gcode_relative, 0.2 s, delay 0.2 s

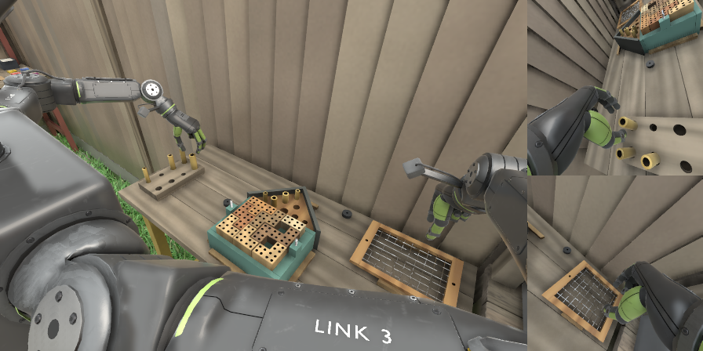R 541 -436 190, -1 0 -100, 99 16 -1, 24, tips 15 20 124, 15 74 126, 6 44 74, -10 40 66, -22 39 59. L 503 310 113, 0 -1 -100, -51 86 -1, 41, tips 15 -19 124, 24 -75 125, 6 -75 125, -10 -40 66, -22 -39 59. Base. Camera 35 -377 593, 63 48 -60, 61 -79 1

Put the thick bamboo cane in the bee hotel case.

T1 G91 G1 X-0.3 Y0.0 Z0.2 A0.0 B0.0 C0.0 S24.2
T2 G91 G1 X1.0 Y-0.5 Z-18.9 A0.0 B0.0 C0.0 S31.5
T2 M100 (thumb) -0.1 -5.1 0.2
T2 M100 (index) 0.0 5.0 0.0
T2 M100 (middle) 0.0 4.9 0.1
